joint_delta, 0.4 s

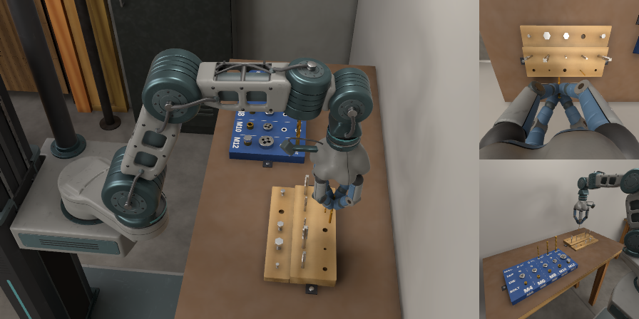R joints 30 -32 16 83 -1 81 -42, 597 -67 150, 0 0 -100, 70 71 0, 0, tips 0 -9 158, 10 0 158, 0 10 159, -9 0 158. Torso joints 545. Base. Camera 510 -789 980, -9 70 -71, 99 12 -2

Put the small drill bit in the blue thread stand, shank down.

R400496506451491545613500t500508496i492500496m499487493r509500495 B500500500
